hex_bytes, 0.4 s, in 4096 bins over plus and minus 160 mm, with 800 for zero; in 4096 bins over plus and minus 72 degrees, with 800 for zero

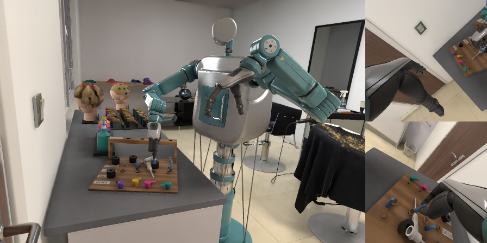R -99 389 960, 0 100 -5, -9 -5 -99, 0, tips 15 37 124, 17 56 125, 7 44 65. L 139 138 722, 0 100 0, 93 0 36, 96, tips 15 12 123, 21 -106 124, 4 -106 125. Base. Camera 476, 1 24 97, 100 -6 0

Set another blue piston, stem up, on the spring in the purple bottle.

5125F24E884982F834FFF80080080080080080080180E7FA800800800800800800000800800800800800800800800800800800800
